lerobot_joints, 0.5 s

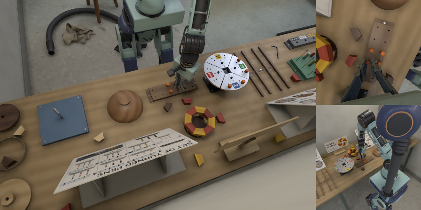R joints -25 33 -28 121 28 32 37, 439 11 876, 0 0 -100, -87 -50 0, 15. Torso joints 376. Base. Camera 855 -318 1662, -40 22 -89, 34 94 8
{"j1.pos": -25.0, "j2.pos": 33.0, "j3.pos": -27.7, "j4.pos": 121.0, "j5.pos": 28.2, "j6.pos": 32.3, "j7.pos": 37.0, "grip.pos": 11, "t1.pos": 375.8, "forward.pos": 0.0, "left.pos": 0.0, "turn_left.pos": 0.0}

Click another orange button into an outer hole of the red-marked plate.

{"j1.pos": -37.4, "j2.pos": 24.6, "j3.pos": -36.6, "j4.pos": 115.5, "j5.pos": 19.9, "j6.pos": 46.3, "j7.pos": 49.4, "grip.pos": 0, "t1.pos": 375.5, "forward.pos": 0.0, "left.pos": -0.1, "turn_left.pos": 0.0}
